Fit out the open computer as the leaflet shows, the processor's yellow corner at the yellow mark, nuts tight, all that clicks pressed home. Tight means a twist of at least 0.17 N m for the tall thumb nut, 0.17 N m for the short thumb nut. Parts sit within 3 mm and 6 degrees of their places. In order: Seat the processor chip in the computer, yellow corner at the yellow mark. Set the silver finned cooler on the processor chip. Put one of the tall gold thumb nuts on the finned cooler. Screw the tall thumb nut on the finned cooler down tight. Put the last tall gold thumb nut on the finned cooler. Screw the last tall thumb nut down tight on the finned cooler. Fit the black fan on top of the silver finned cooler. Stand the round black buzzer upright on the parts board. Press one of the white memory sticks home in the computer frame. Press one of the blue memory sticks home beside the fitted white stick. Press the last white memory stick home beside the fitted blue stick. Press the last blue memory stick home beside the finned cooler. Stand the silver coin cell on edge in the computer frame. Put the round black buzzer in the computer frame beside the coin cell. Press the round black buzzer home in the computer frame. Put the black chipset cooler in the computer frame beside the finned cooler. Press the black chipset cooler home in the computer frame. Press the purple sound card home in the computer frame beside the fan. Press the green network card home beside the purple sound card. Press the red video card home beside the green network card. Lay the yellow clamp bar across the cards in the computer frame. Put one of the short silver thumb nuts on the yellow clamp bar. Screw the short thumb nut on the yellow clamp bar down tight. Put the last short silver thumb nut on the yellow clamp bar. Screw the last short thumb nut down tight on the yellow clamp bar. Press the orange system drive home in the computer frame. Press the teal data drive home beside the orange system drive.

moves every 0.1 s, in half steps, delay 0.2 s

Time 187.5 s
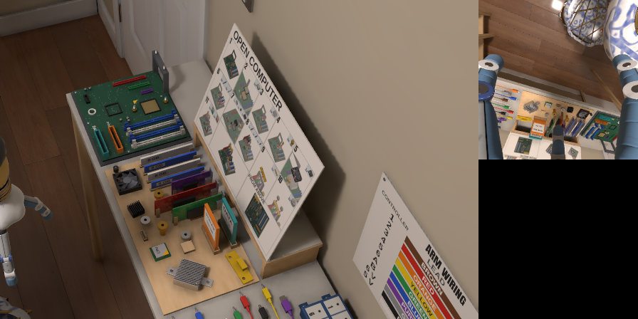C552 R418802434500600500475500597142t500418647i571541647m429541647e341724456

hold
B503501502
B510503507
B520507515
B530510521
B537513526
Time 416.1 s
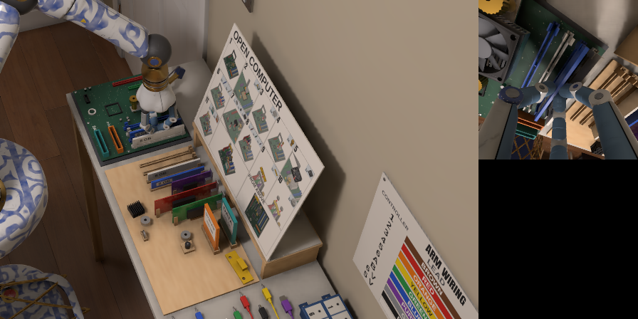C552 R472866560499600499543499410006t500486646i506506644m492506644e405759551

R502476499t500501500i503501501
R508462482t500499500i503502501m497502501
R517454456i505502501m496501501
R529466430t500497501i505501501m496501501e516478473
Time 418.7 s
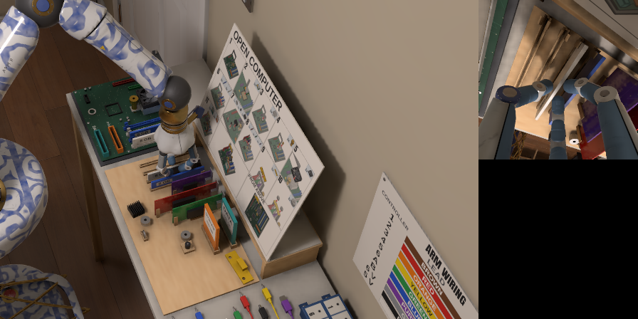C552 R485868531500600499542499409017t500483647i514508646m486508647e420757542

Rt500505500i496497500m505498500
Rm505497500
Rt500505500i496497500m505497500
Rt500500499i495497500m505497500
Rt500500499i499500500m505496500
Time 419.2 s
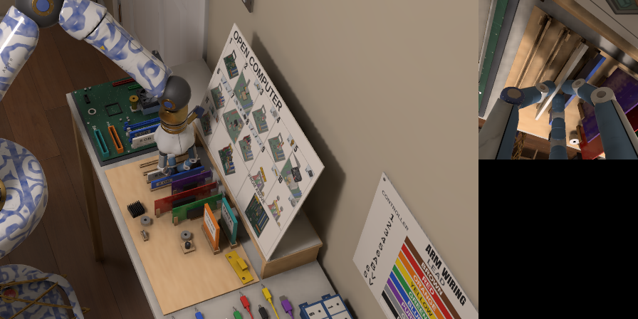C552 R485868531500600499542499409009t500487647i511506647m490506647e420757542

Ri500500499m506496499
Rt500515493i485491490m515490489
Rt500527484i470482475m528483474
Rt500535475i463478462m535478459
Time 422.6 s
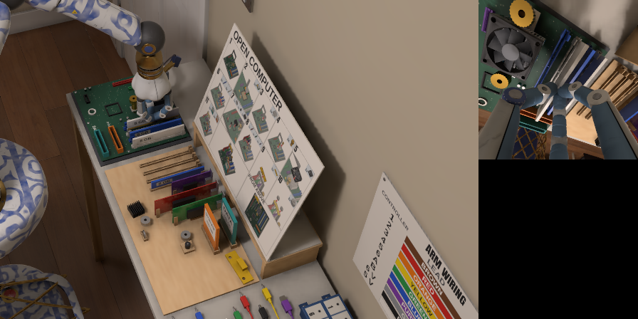C552 R470862564502600499541499409000t500490645i505505645m496505646e400757552

R500516500
R499512498t500531477
hold
hold
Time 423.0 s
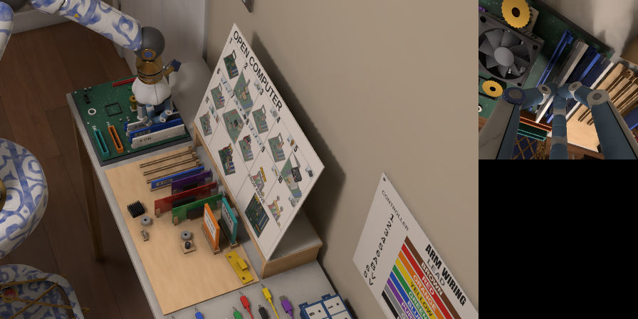C552 R470865565502600499541499409000t500491645i505505644m496505646e401759553

hold
R499512498
R499518498
R499522498
R499524498
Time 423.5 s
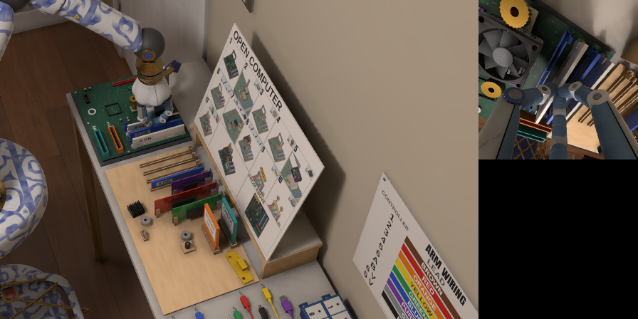C552 R470866565502600500541499409000t500491645i505505644m496505646e402759553

R500524500
R500526500i466479464
hold
hold
R500518500
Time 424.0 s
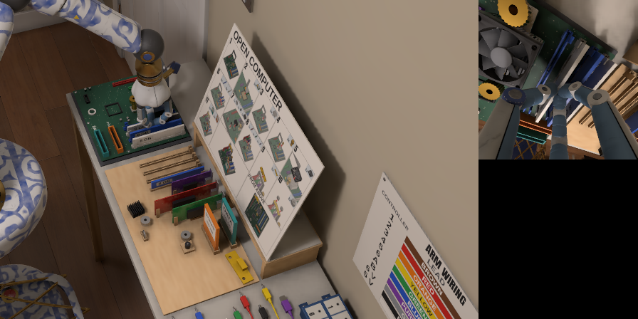C552 R470867565502600500541499409000t500491645i505505644m496505645e402759553

R500510500
R500502500
R500496497
R502496499
hold
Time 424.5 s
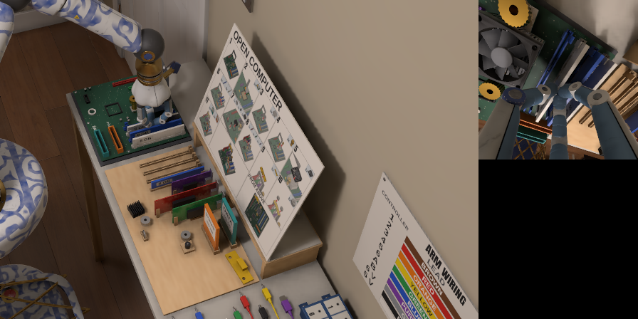C552 R470866565502600499541499409000t500491645i505505644m496505646e402759553

R500496500
hold
Rt500524484i472482475m528482473
R500498500t500509496i489493494m511493493
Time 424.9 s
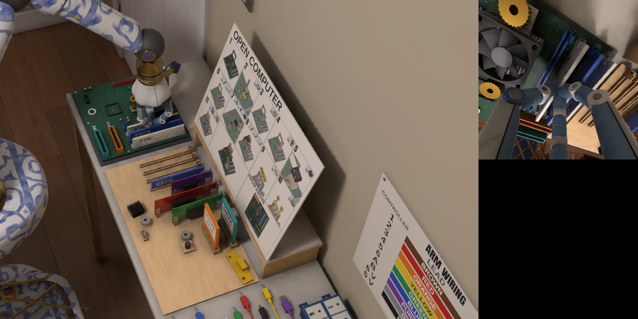C552 R470866565502600499541499409000t500490645i505505645m496505646e402759553

R500500500t500499500i501500500m499500500
Rt500499500i501500500m499500500
Rt500499499i501501499m499500499
Rt500499499i501501499m499501499
Rt500498499i502501499m498501499
R500498500
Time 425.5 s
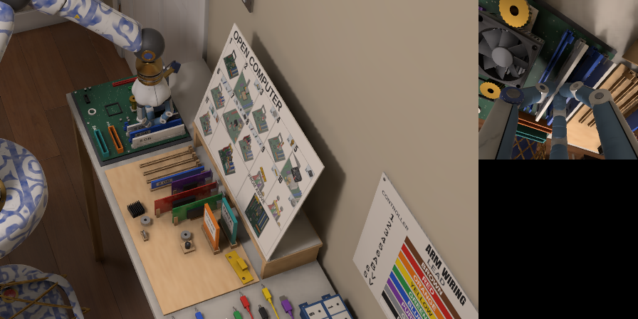C552 R470866565502600499541499409005t500487646i507506645m494506646e402759553

R499486498m497501501
R500470494t500501500i501500501
R509456471i501500501m498501501
R520454443t500499501i504501501m495502500
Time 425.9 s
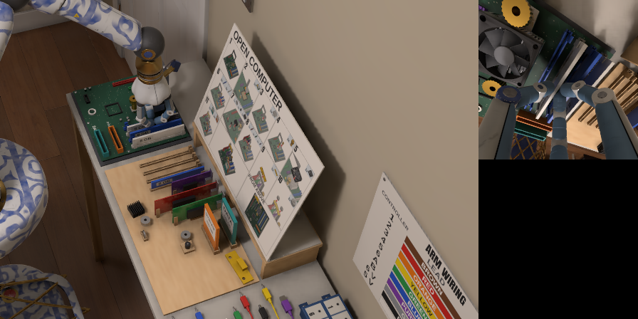C552 R470863564502600499541499409008t500486645i509507644m492507646e401757552

R527472418501500502500t500497501i504501501m494502500e522478470
R531496404i504501501
R534506396t500498501i503501501m497500501
R534508396498500501500
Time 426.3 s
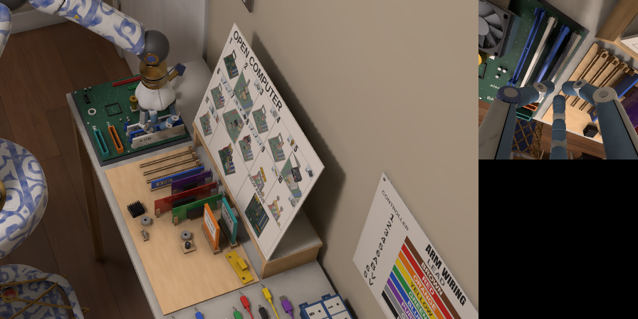C552 R475857549501600500541500409015t500484646i512508645m487509646e405752545

R531508402
R529508414498500501500
R520510438
R511514464500500500500
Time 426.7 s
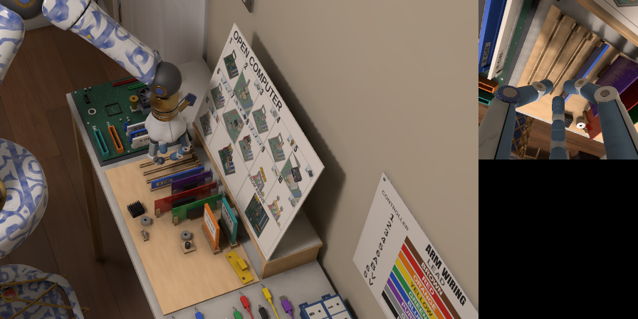C552 R482859528500600500541500409017t500484647i514509646m485508647e415751538

R504512486t500499500
R502508496
R500504500
hold
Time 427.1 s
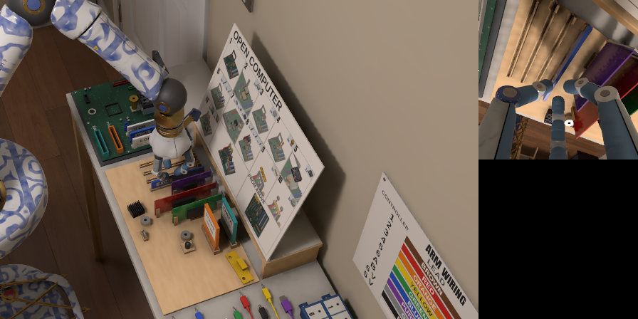C552 R483862523500600500541500409018t500483647i514509646m485508647e418752537

hold
R499512498500498500500
R497522500497498500500
R497526500e506516513
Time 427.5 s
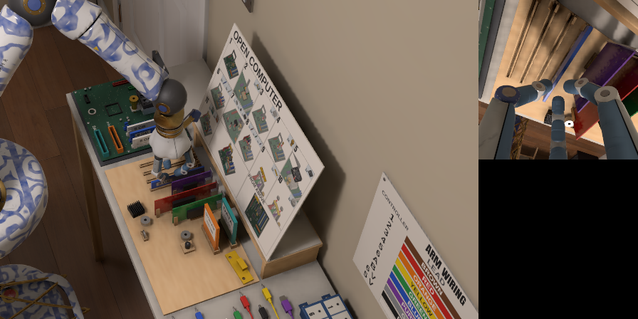C552 R483863523500600500542500409018t500483647i514509646m485508647e419752537

R498522501e506514510
R500514500e505508506
R502508499
R500504500
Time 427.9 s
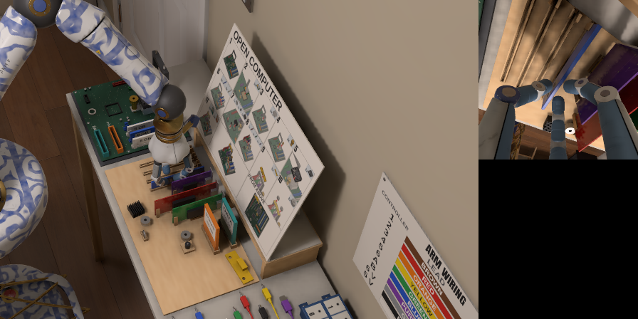C552 R483867523500600499542499409018t500483647i514509646m485508647e420755539

hold
hold
Rt500503500i499499501m503498500
Rt500505500i497498501m505497500
Rt500505500
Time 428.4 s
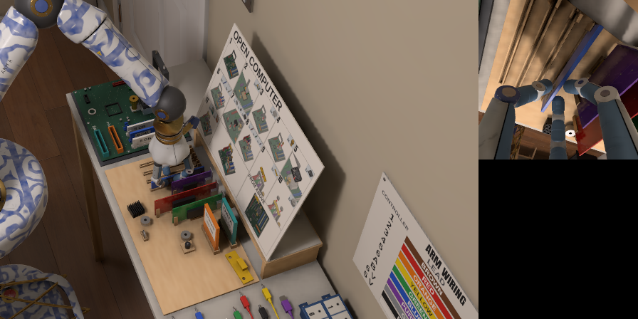C552 R483868523500600499542499409018t500483647i514509646m486508647e420755539

Rt500505500i495497500m505497500
Rt500505500i495497500m505497500
Rt500500499i495497499m501499499
Rt500499499i494496499
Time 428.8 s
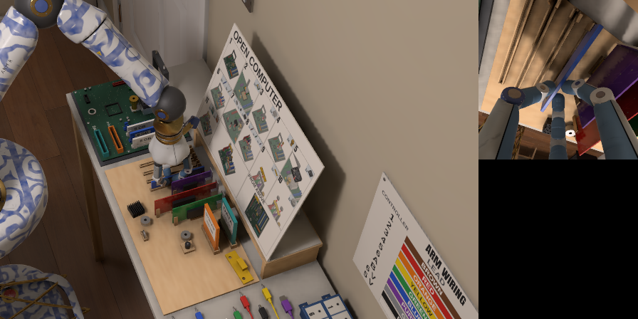C552 R483868523500600499542499409008t500488647i510506647m490506648e420755539

Rt500503499i497498498m504497498
Rt500517492i484490489m519488488
Rt500529483i470482472m533481473
Rt500535473i463477459m538477459
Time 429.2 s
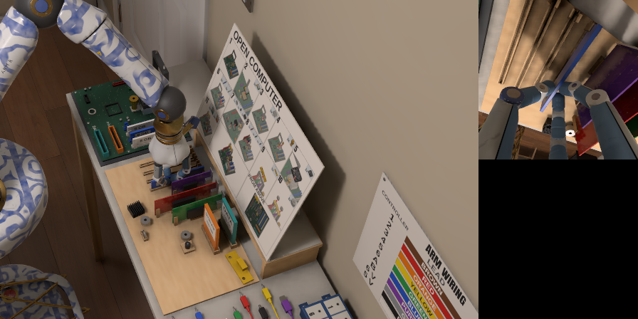C552 R483868523500600499542499409003t500488647i506505646m493505646e420755539

Rt500534474m536477461
Ri465478461m536477460
hold
hold
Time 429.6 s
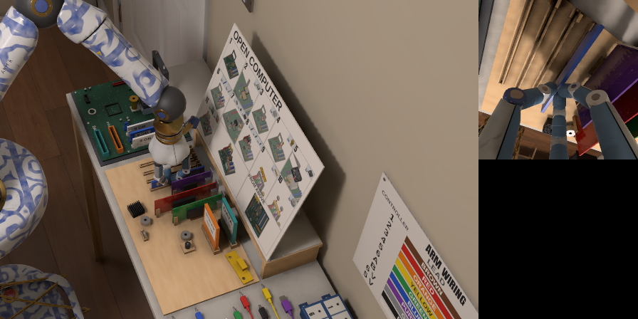C552 R483868523500600499542499409000t500490646i505505645m495505645e420755539

R500484500
R500466500
R500436500
R498414501
R493404514
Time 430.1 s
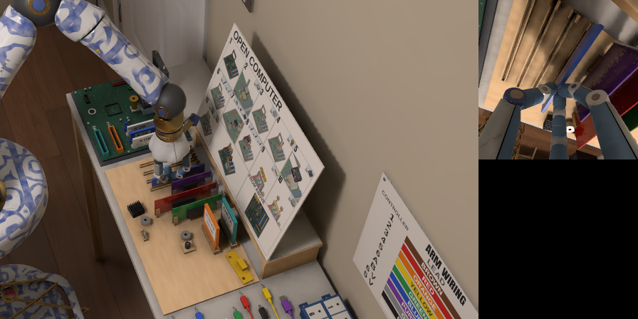C552 R483863523500600499542499409000t500491646i505505645m495505645e417752538

R485410532t500532475
R472446559e451484511
R463488582500500503500e457502527
R458518595m536477461e463512534
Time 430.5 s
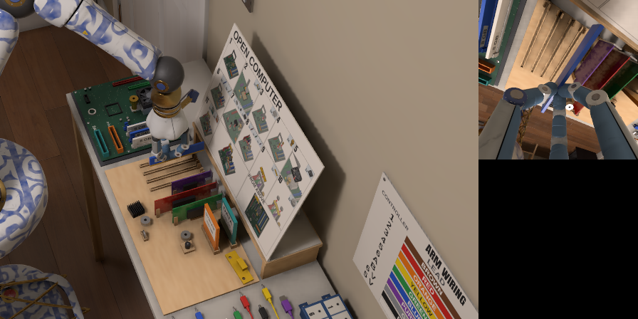C552 R481844528501600499542499409000t500491646i505505645m495505645e407744536

R458532595e468516536
R456538593e470520536
R458536592e472522535
R461534587503500500500e475524532
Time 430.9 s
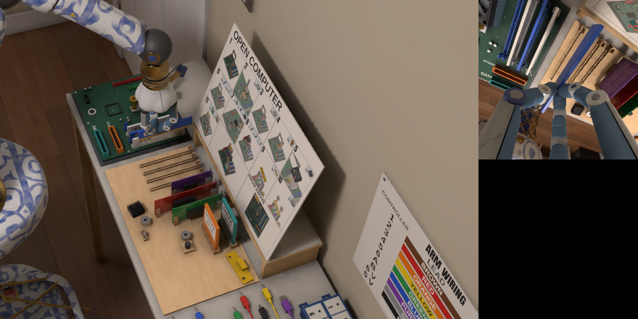C552 R472848547500600499542499409000t500491646i505505645m495505645e400748544

R466530574
R476526552
R486522530
R495516512
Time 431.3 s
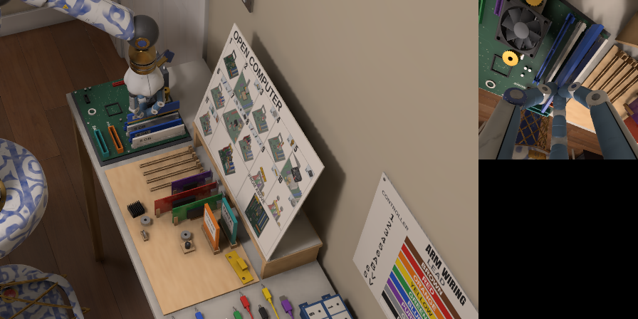C552 R464855564500600499542499409000t500491646i505505645m495505645e395753550

R498510501
hold
hold
R500500500
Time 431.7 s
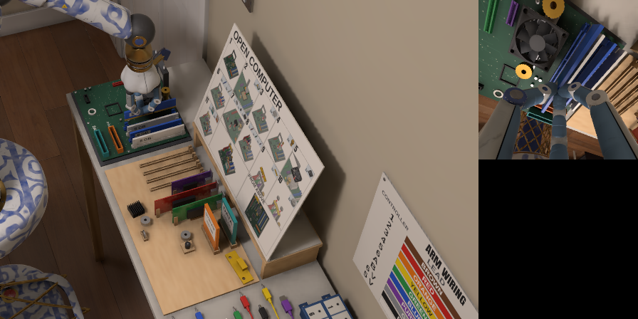C552 R463858567500600500542500409000t500491646i505505645m495505645e395754551

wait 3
R500506500
R499516498
R499522498
R500522500
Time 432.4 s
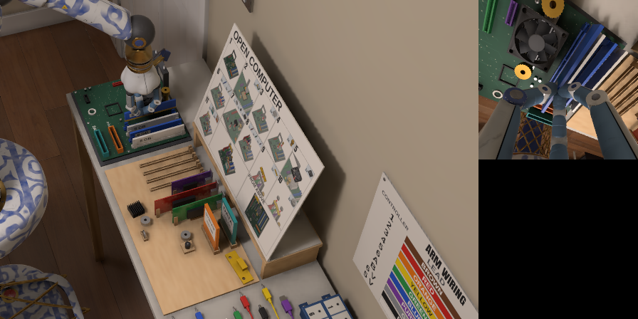C552 R463860567500600500542500409000t500491646i505505645m495505645e396755551

R500522500
R500520500
R500514500
R500510500
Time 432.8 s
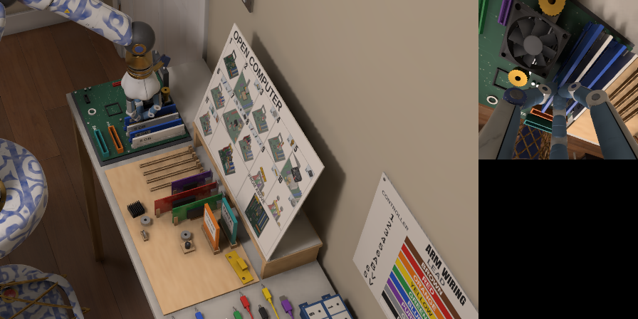C552 R463865567500600500542500409000t500491646i505505645m495505645e397757553

Rt500532476
hold
hold
R503510500
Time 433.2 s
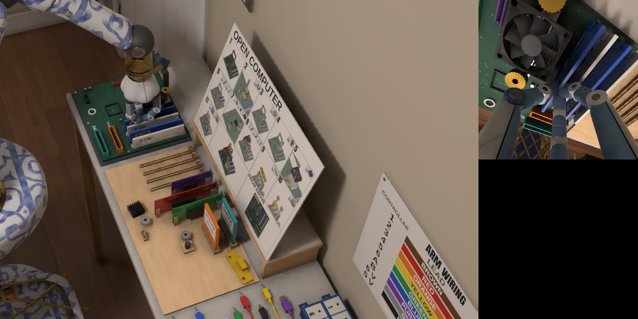C552 R463866567500600500542500409000t500491646i505505645m495505645e397757553

R503518500
R503524500
R501530502i465478462
R501532502
R502532499
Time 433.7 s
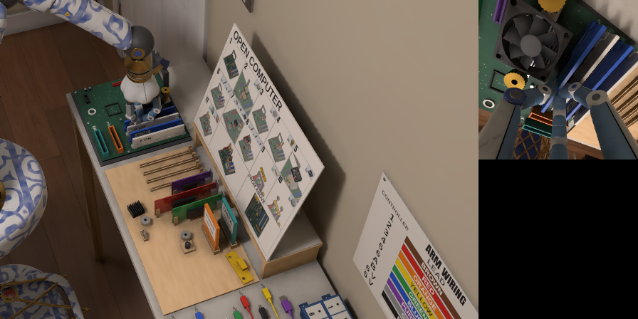C552 R463867567500600500542500409000t500491646i505505645m495505645e398757553

hold
hold
R500522500
R502514499
R502504499501500502500
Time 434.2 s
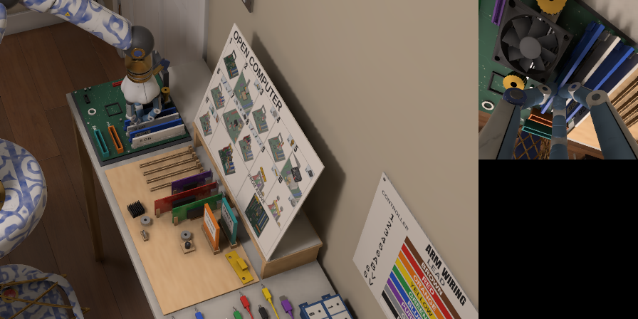C552 R463867567500600500542499409000t500491646i505505645m495505645e398758553

R502496499
R502496499
hold
hold
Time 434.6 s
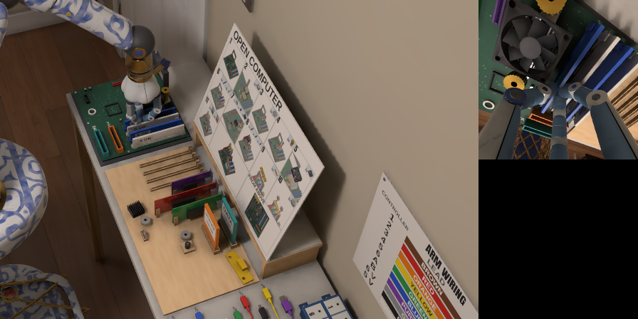C552 R463866567500600500542500409000t500491646i505505645m495505645e398757553

R500498500t500518490i479487484m521486484
R500500500t500500499i499500500m501500500
Rt500499500i501500500m499500500
Rt500499499i501501499m499501499
Rt500499499i501501499m499501499
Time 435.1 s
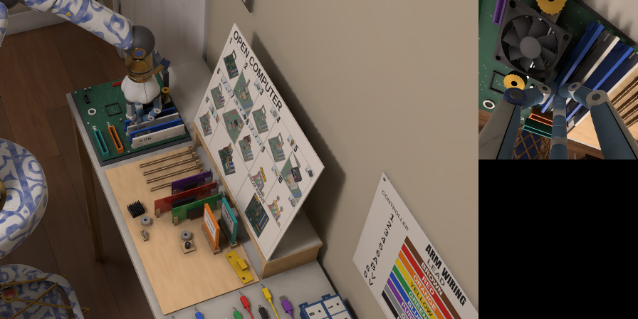C552 R463866567500600500542500409002t500489646i506506646m494506646e398757553

Rt500498500i502501500m498501500
Rt500497499i503502500m497502500
Rt500498500i504502501m496502501
R500492500t500501500
R500478500i504502501m496502501
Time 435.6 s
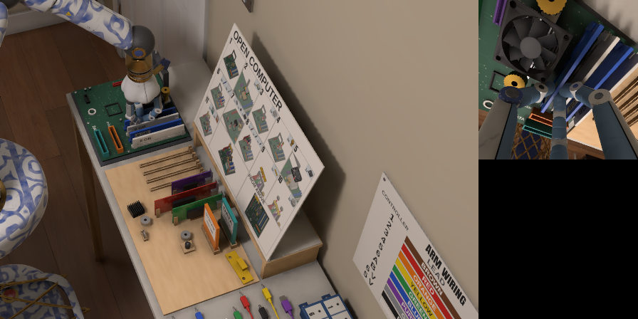C552 R463866567500600500542500409006t500486646i507506645m493506645e398757553

R501454492500506500500i503502501m496502501e484482490
R502430477500512500500t500499500i503501500e477468480
R505428451500526500500t500496500i504501500m496501500
R507450420498544501500i504500500
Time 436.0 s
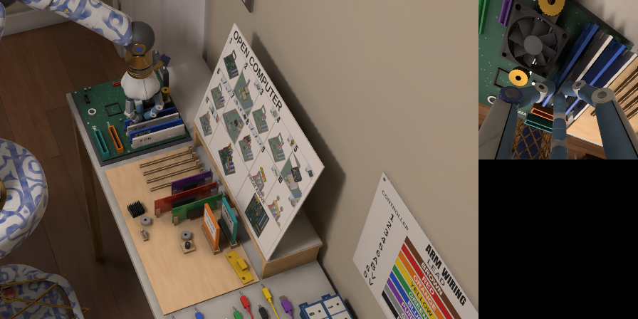C552 R463859566500600500539500408011t500487646i511508646m489509646e395753550

R509478400498556501500t500497501i503500501
R509498391498560501500m498500501
R509508389498562501500
R511510390498562501500e523502493
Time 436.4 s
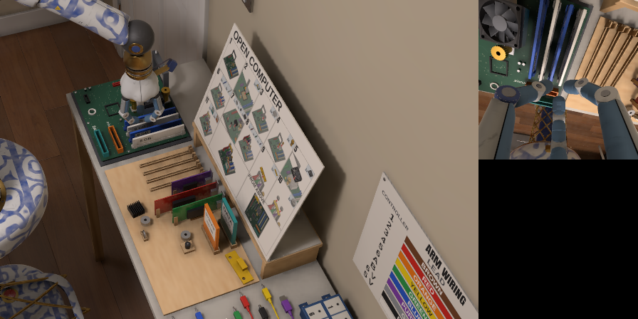C552 R465850549500600501507501400018t500483646i515509646m486509646e395747544

R509510391498562501500e526506496
R508510390497562500500e533506495
R509510389497560500500e542508493
R509510389497560500500e547512491
